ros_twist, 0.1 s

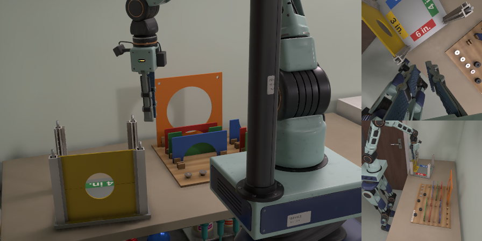R 402 215 285, -1 -2 -100, 88 -48 0, 22. Base. Camera -798 524 696, 90 -30 -33, -32 -95 -2

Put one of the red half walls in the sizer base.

twist: {linear: {x: 0.121, y: -0.228, z: -0.008}, angular: {x: -0.02, y: 0.06, z: -1.24}}
gripper: {position: 0.030}
cmd_vel: {linear: {x: 0.000, y: 0.000}, angular: {z: 0.00}}
